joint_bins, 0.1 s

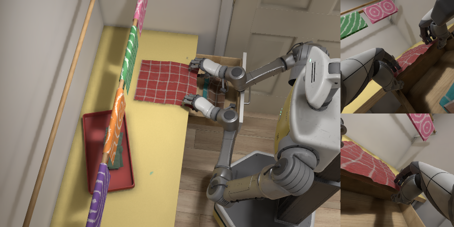R joints -10 44 -33 109 -52 -47 97, 526 -360 758, 59 -15 -79, 77 -19 61, 36, tips 14 25 134, 25 77 136, 7 78 135, -11 75 131. L joints 30 7 -84 88 -47 -69 92, 503 -176 758, 59 -20 -79, -74 25 -62, 37, tips 14 -24 134, 25 -76 136, 7 -77 136, -11 -75 131. Torso joints 700. Base. Camera 349 768 2441, 12 -46 -88, -97 -26 0

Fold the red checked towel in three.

127 129 128 129 128 127 129 69 128 129 128 128 126 128 128 127 128 128 127 128 128 128 128 129 128 127 127 71 128 128 128 128 129 128 128 129 128 128 129 128 128 128 128 128
